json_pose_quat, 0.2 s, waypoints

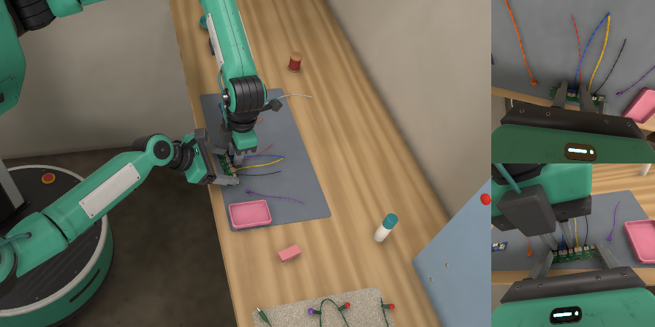R 613 292 16, 52 66 -54, 78 -62 0, 85. L 614 330 16, -1 -1 -100, 79 -61 0, 23. Camera 921 -278 870, -25 56 -79, 84 53 10
{"right": {"position": [0.613, 0.292, 0.016], "rotation": [0.210, -0.789, -0.382, -0.434], "gripper": 0.085}, "left": {"position": [0.614, 0.330, 0.016], "rotation": [0.002, 0.898, 0.440, -0.007], "gripper": 0.023}}

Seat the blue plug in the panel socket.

{"right": {"position": [0.614, 0.292, 0.007], "rotation": [0.207, -0.793, -0.382, -0.427]}, "left": {"position": [0.614, 0.330, 0.015], "rotation": [0.002, 0.898, 0.439, -0.008], "gripper": 0.030}}
